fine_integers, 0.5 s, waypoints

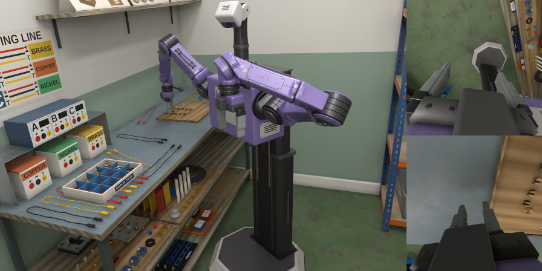R 94 -680 93, 0 0 -100, -63 -78 0, 34. L 317 280 301, 0 0 -100, 0 -100 0, 94. Base. Camera 930 1161 714, -46 -81 -37, -85 52 -8
9370,-67977,9348,-29611,10438,64,3445,31740,28029,30143,31402,15,10,9400,0,0,0

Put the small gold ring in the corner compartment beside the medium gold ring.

-5499,-76331,7066,-28001,14329,75,3445,31734,28032,30138,31414,15,13,9400,4,0,-1
